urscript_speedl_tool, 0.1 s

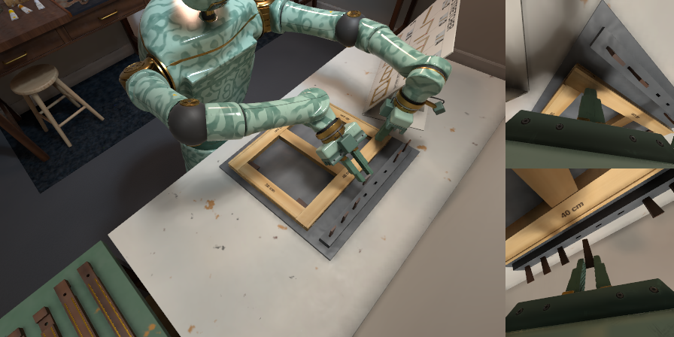R 232 592 377, 60 58 -56, 78 -24 58, 17. L 326 638 534, -23 97 -1, -33 -9 -94, 0. Base. Camera 688, -6 82 57, 100 7 0

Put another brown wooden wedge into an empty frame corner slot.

speedl(in_tool([0.047, -0.001, -0.084, 0.07, 0.34, 1.70]), a=5) # right
rq_move(255) # right
speedl(in_tool([0.000, 0.000, 0.000, 0.00, 0.00, 0.00]), a=5) # left
rq_move(254) # left
set_base([0.000, 0.000, 0.00])
